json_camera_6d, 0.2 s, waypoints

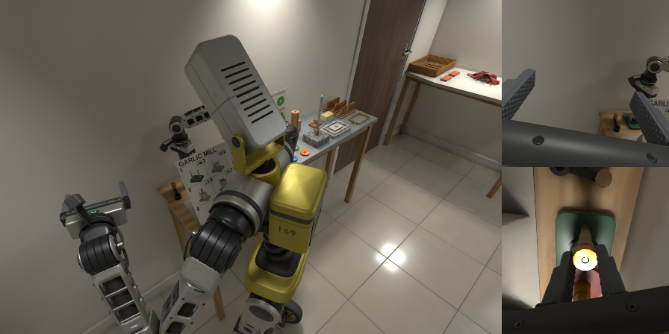R -305 -16 1251, 3 78 63, -83 -33 45, 25. L -389 66 668, -46 -49 74, 89 -25 39, 110. Base. Camera 898, -3 -78 -63
{"right": {"position": [-0.305, -0.016, 1.251], "rotation": [-0.557, 0.537, -0.633, -0.829, -0.329, 0.451], "gripper": 0.025}, "left": {"position": [-0.389, 0.066, 0.668], "rotation": [0.009, -0.835, -0.551, 0.886, -0.249, 0.392], "gripper": 0.110}, "base": [0.000, 0.000, 0.000]}

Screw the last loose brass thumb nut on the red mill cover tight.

{"right": {"position": [-0.305, -0.016, 1.251], "rotation": [-0.860, 0.342, -0.378, -0.509, -0.532, 0.677], "gripper": 0.012}, "left": {"position": [-0.389, 0.066, 0.668], "rotation": [0.009, -0.835, -0.550, 0.886, -0.249, 0.392], "gripper": 0.110}, "base": [0.000, 0.000, 0.000]}
